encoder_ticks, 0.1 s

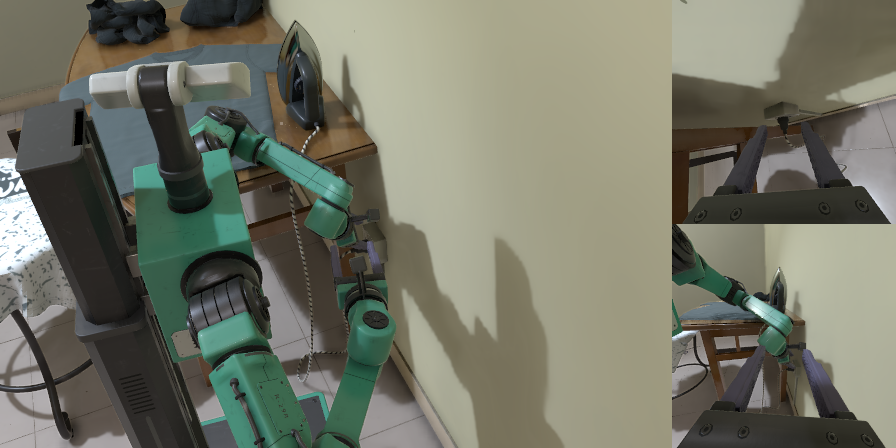R joints 13 69 -56 135 -32 20 -103, 299 43 791, 12 99 -11, 99 -13 -6, 54. L joints 21 72 -53 122 -165 85 48, 382 347 562, 43 54 -72, 1 -81 -59, 49. Torso joints 518. Camera 114 -929 1661, 13 77 -63, 97 -24 -10
2197,2832,1407,3588,1684,2279,877,54,2289,2872,1444,3440,174,3012,2596,49,518

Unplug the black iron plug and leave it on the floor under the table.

2197,2832,1407,3588,1685,2280,876,54,2529,2857,1154,3384,183,3007,2667,49,519
